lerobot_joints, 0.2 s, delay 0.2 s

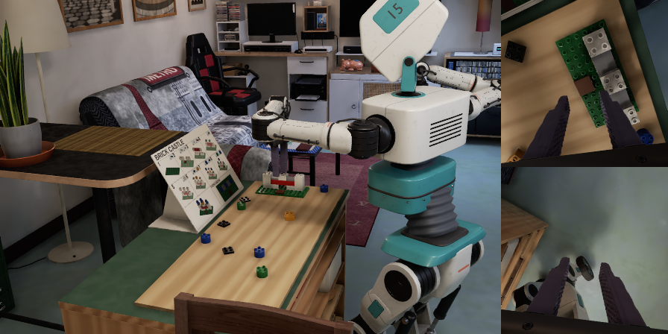R joints 134 92 -111 133 -75 108 -97, 280 -370 194, 0 0 -100, -63 -78 0, 44. L joints 91 24 -90 77 -89 90 69, 536 117 107, 0 0 -100, 26 -97 0, 44. Torso joints 332. Base. Camera -897 1406 803, 74 -59 -33, -64 -77 -4
{"right_j1.pos": 133.9, "right_j2.pos": 91.9, "right_j3.pos": -110.8, "right_j4.pos": 132.8, "right_j5.pos": -74.9, "right_j6.pos": 107.7, "right_j7.pos": -97.4, "right_grip.pos": 34, "left_j1.pos": 91.2, "left_j2.pos": 23.6, "left_j3.pos": -90.3, "left_j4.pos": 77.2, "left_j5.pos": -88.9, "left_j6.pos": 90.4, "left_j7.pos": 68.7, "left_grip.pos": 35, "t1.pos": 332.1, "forward.pos": 0.0, "left.pos": 0.0, "turn_left.pos": 0.0}

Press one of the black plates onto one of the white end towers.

{"right_j1.pos": 133.9, "right_j2.pos": 91.9, "right_j3.pos": -110.9, "right_j4.pos": 132.8, "right_j5.pos": -74.9, "right_j6.pos": 107.7, "right_j7.pos": -97.5, "right_grip.pos": 34, "left_j1.pos": 88.5, "left_j2.pos": 31.5, "left_j3.pos": -90.7, "left_j4.pos": 69.2, "left_j5.pos": -90.4, "left_j6.pos": 88.1, "left_j7.pos": 31.8, "left_grip.pos": 35, "t1.pos": 332.1, "forward.pos": 0.0, "left.pos": 0.0, "turn_left.pos": 0.0}
